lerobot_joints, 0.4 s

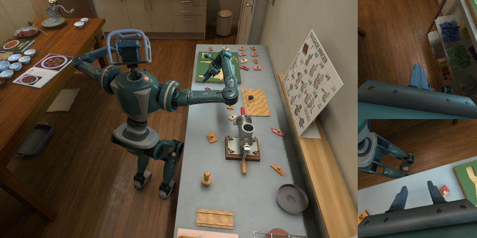R joints 113 75 -99 103 -48 93 -72, 375 -292 191, -16 53 -83, 96 27 -1, 51. L joints 91 82 -67 136 -95 86 47, 389 291 180, 49 -7 -87, -13 -99 0, 0. Torso joints 308. Base. Camera -806 -710 1118, 60 33 -73, 43 -90 -5
{"right_j1.pos": 113.1, "right_j2.pos": 75.4, "right_j3.pos": -98.8, "right_j4.pos": 103.1, "right_j5.pos": -48.1, "right_j6.pos": 93.5, "right_j7.pos": -72.5, "right_grip.pos": 47, "left_j1.pos": 90.7, "left_j2.pos": 81.8, "left_j3.pos": -67.2, "left_j4.pos": 135.8, "left_j5.pos": -94.7, "left_j6.pos": 85.6, "left_j7.pos": 46.6, "left_grip.pos": 0, "t1.pos": 308.1, "forward.pos": 0.0, "left.pos": 0.0, "turn_left.pos": 0.0}

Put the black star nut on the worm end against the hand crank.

{"right_j1.pos": 111.9, "right_j2.pos": 75.4, "right_j3.pos": -99.1, "right_j4.pos": 98.7, "right_j5.pos": -52.8, "right_j6.pos": 96.2, "right_j7.pos": -76.7, "right_grip.pos": 51, "left_j1.pos": 90.7, "left_j2.pos": 81.8, "left_j3.pos": -67.2, "left_j4.pos": 135.8, "left_j5.pos": -94.7, "left_j6.pos": 85.6, "left_j7.pos": 46.6, "left_grip.pos": 0, "t1.pos": 308.1, "forward.pos": 0.1, "left.pos": 0.0, "turn_left.pos": 0.0}
